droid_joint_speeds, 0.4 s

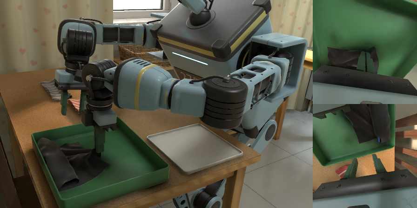R joints 128 25 -85 93 85 -93 -15, 570 -91 99, 15 -1 -99, 98 -13 15, 44. L joints 124 20 -87 86 86 -91 -121, 568 68 50, 4 0 -100, 12 99 1, 2. Torso joints 279. Base. Camera 919 730 506, -58 -71 -40, -78 62 5

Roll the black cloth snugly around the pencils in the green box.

[0.00, 0.00, 0.00, 0.00, 0.00, 0.00, 0.00, 0.60, -0.05, 0.00, -0.01, -0.01, 0.02, -0.01, -0.02, 1.00, 0.000, 0.000, 0.000, 0.000]
